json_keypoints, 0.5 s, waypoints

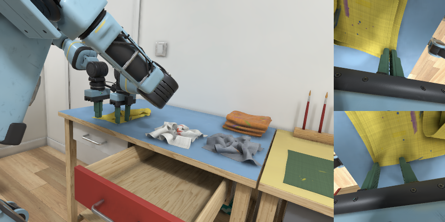R 455 -78 794, 0 1 -100, 100 -9 0, 42. L 429 47 796, 4 0 -100, -100 -1 -4, 4. Base. Camera -199 -667 1058, 85 47 -23, 50 -86 9
{"right": {"points": [455.1, -78.3, 914.3, 424.0, -74.9, 794.3, 486.2, -80.5, 794.3]}, "left": {"points": [425.0, 47.0, 915.5, 417.5, 46.4, 795.2, 441.5, 46.8, 796.1]}, "base": [0.0, 0.0, 0.000]}

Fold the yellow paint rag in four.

{"right": {"points": [454.4, -78.5, 912.3, 423.4, -75.0, 792.3, 485.9, -80.5, 792.4]}, "left": {"points": [432.5, 46.8, 927.9, 411.7, 46.2, 807.2, 460.2, 46.8, 808.6]}, "base": [0.1, -0.1, 0.000]}
